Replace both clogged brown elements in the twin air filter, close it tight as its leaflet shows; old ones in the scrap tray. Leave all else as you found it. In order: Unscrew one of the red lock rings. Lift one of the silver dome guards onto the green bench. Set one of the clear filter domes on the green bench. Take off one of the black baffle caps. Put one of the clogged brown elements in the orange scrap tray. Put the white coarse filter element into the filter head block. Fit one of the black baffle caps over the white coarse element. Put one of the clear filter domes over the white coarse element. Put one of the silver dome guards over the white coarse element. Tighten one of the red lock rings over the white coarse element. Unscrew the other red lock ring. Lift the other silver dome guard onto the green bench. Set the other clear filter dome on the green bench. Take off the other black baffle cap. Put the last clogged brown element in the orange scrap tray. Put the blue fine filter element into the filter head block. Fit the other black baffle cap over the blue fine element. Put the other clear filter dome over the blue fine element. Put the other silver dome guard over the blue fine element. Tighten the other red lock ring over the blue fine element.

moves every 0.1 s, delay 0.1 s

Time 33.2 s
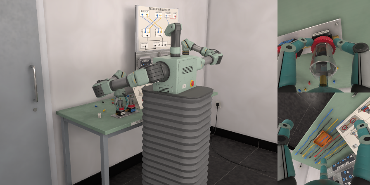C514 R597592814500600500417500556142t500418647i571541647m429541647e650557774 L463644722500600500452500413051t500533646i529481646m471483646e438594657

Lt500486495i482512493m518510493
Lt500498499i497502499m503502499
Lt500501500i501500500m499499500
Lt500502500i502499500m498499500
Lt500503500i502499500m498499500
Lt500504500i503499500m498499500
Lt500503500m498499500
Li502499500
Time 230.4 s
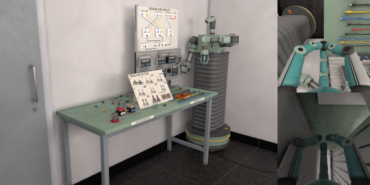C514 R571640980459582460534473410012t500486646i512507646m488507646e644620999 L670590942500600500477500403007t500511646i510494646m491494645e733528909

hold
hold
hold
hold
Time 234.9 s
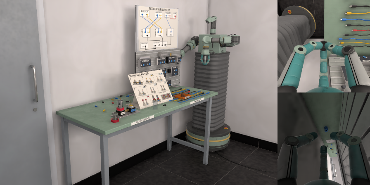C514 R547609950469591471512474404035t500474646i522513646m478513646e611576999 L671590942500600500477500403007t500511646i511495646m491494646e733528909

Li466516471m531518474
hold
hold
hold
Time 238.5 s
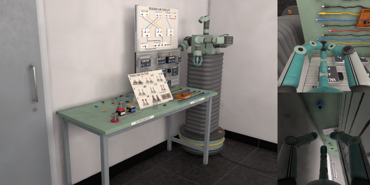C514 R521609922469591471512473404035t500474646i522513646m478513646e584576989 L645590914500600500477500403007t500511646i511494646m490494646e707528881

hold
R501500502 L501500501
R501504502e499502499 L501504502e499506500
R502511502e499509499 L501511502e499514500
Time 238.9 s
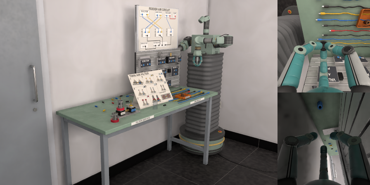C514 R520609922469591471512473404035t500474646i522513646m478513646e584577989 L645590913500600500477500403007t500511646i511494646m490494646e707528881

R502520502e499517499 L501520501e498522500
R502528502e499523500 L500528501e498529500
R501530501e499524500 L500530501e498530500
R501528502e498524499 L500529501e498530500
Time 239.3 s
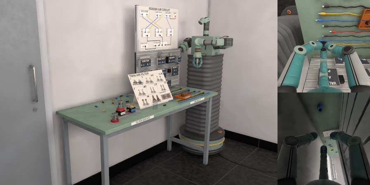C514 R521615922469591471512473404035t500474646i522513646m478513646e584582990 L645596914500600500477500403007t500511646i511494646m490494646e707533881

R501526502e498524499 L501526501e499528500
R501525502e498524499 L501526501e499528500
R501525502e498524498 L501526501e499529500
R501525501e499524498 L501526501e499529500
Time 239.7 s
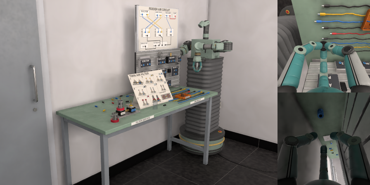C514 R521625922469591471512473404035t500474646i522513646m478513646e584593990 L645607913500600500477500403007t500511646i511494646m490494646e707545881

R501526501e499525498 L500527501e498530500
R502527501e499526498 L500527501e499530500
R502528502e499526499 L500528501e498530500
R501526502e499524499 L501526502e499528500
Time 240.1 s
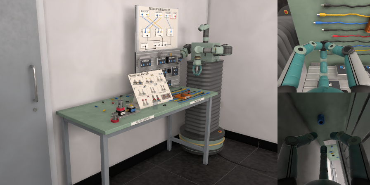C514 R520633922469591471512473404035t500474646i522513646m478513646e584600990 L645615913500600500477500403007t500511646i511494646m490494646e707552881

R501525502e499523499 L501525502e499527500
R501520501e498521498 L501521502e499525500
R501514501e498516498 L501514501e499519501
hold
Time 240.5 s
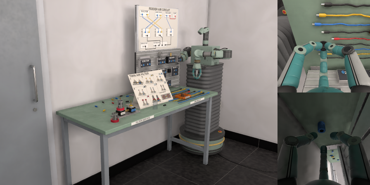C514 R520643922469591471512473404035t500474646i522513646m478513646e584610989 L645624914500600500477500403007t500511646i511494646m490494646e707562881

hold
hold
R502499502
hold
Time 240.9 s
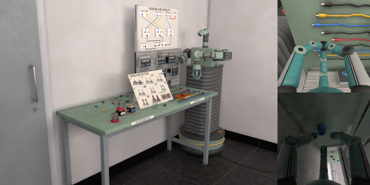C514 R520644922469591471512473404035t500474646i522513646m478513646e584611989 L645625914500600500477500403007t500511646i511494646m490494646e707563881

hold
R498505501502500499500 L500500501
R495512501504500498500
R494518501504500498500
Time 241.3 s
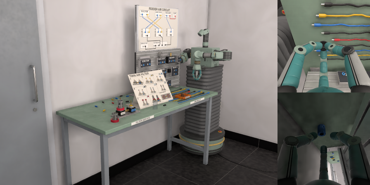C514 R520645922470591472512475404035t500474646i522513646m478513646e583610989 L645625914500600500477500403007t500511646i511494646m490494646e707563881

R494521500503500498500
R496521500
R497519499
R499513500
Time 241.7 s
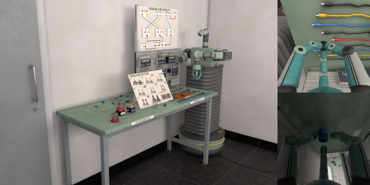C514 R518652921472593475511477403035t500474646i522513646m478513646e582607988 L645625914500600500477500403007t500511646i511494646m490494646e707563881

hold
Lt501475483m532517474
Rt500504500i497498500m503498500
Ri496498500m504498500
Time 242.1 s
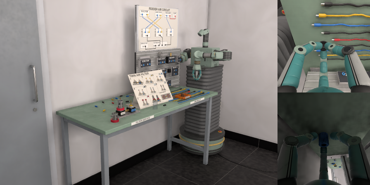C514 R517654921472593475511477403035t500475646i522513646m478513646e582606988 L645625914500600500477500403007t500511646i511494646m490494646e707563881

Rt500504500i496498500
Rt500504500i496498500m504498500
Rt500504500i496498500m504498500
Rt500504500i496497500m504498500
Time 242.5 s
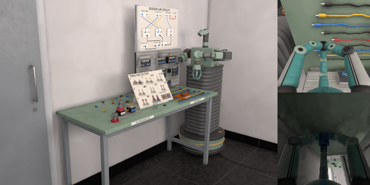C514 R517654921472593475511477403023t500481646i517510647m483510646e582606988 L645625914500600500477500403007t500511646i511494646m490494646e707563881

Rt500502500i498499500m504498500
Rt500504498i495497497m505497497
Rt500509496i489493494m511493494
Rt500513494i484490491m516491491
Rt500512494m514492492
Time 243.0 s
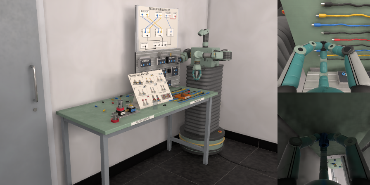C514 R517654921472593475511477403019t500482646i516509646m485509646e582606988 L645625914500600500477500403007t500511646i511494646m490494646e707563881

hold
hold
R502497502 L501497501
R502492502e500489498 L501493501e499495500
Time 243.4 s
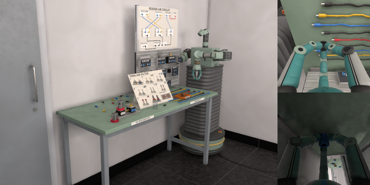C514 R517654921472593475511477403018t500483646i515509646m485508645e582606988 L645625914500600500477500403007t500511646i511494646m490494646e707563881

R502485502e500482498 L501485501e499487500
R502476502e499473498 L500477501e498479500
R502468503e499468498 L500469501e498472500
R502464503e499465498 L501464501e499468501
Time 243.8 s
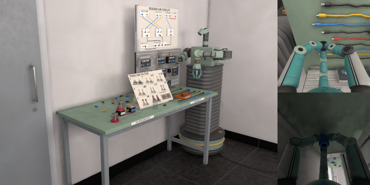C514 R517650921472593475511477403018t500483646i515509646m486508645e582600988 L645621913500600500477500403007t500511646i511494646m490494646e707557881

R502463503e499464498 L501464501e499468500
R502466502e499464498 L501467501e499469500
R502468502e499465498 L500469501e498471500
R502469502e499465498 L500469501e498471500
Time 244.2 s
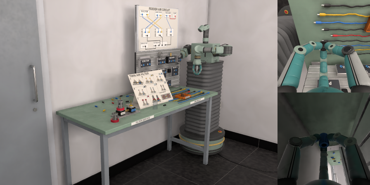C514 R517639921472593475511477403018t500483646i515509646m486508645e582591988 L645610913500600500477500403007t500511646i511494646m490494646e707547881

R502468502e499464498 L500468501e498471500
R502468502e499464498 L501469502e498471500
R502468502e499464498 L501469502e499471500
R502469503e499465498 L501470502e499471500
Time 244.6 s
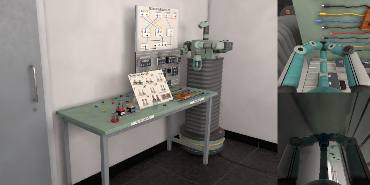C514 R517629921472593475511477403018t500483646i515509646m486508645e582581988 L645600914500600500477500403007t500511646i511494646m490494646e707537881

R502471503e499465498 L501471501e498472500
R502475503e499466498 L501476501e498475500
R502483502e499473498 L501483501
hold
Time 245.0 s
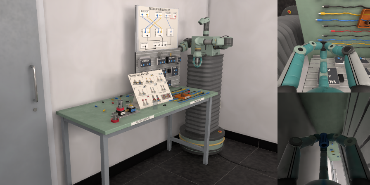C514 R517621921472593475511477403018t500483646i515509646m486508645e582574988 L645592914500600500477500403007t500511646i511494646m490494646e707530881

hold
hold
Ri485490491m512493494 L500498501
R502496502
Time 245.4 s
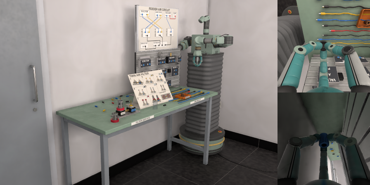C514 R517620921472593475511477403018t500483646i515509646m486508645e582571988 L645590914500600500477500403007t500511646i511494646m490494646e707528881

hold
hold
B493500500
B479500500
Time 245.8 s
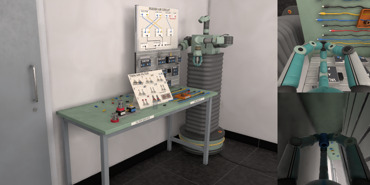C514 R517619921472593475511477403018t500483646i515509646m485508645e583571989 L645590914500600500477500403007t500511646i511494646m490494646e708528882

B463500500
B451500500
R509491509 B443500500
R508494507 B440501500
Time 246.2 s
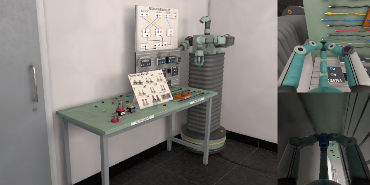C514 R528620932472593475511477403018t500483646i515509646m485508645e595573999 L656590925500600500477500403007t500511646i511494646m490494646e721527895

B444501500
B453500500
R498503497 B466500501
R495504497 B481500501
